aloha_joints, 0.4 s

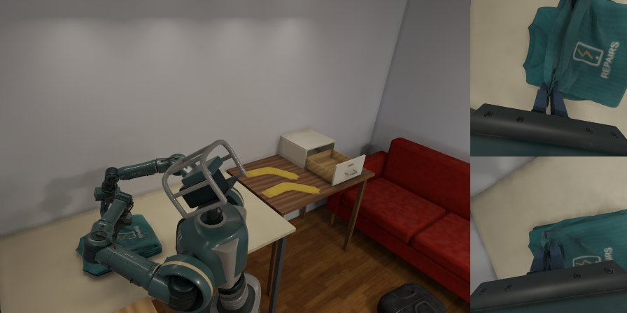R joints 103 33 -113 65 -82 64 77, 655 -254 964, 33 2 -94, -67 -70 -25, 8. L joints 98 -5 -99 73 -99 80 34, 509 -103 963, 33 1 -94, -67 -70 -25, 9. Torso joints 372. Base. Camera -226 843 1944, 19 -87 -46, -97 -24 5
[1.718, -0.090, -1.725, 1.278, -1.720, 1.397, 0.602, 0.08, 1.799, 0.575, -1.964, 1.127, -1.433, 1.111, 1.336, 0.07, 0.372, 0.000, 0.000, 0.000]

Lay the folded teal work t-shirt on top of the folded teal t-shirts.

[1.682, -0.071, -1.775, 1.277, -1.776, 1.353, 0.602, 0.04, 1.731, 0.517, -1.956, 1.055, -1.447, 1.038, 1.339, 0.05, 0.372, 0.000, 0.000, 0.000]
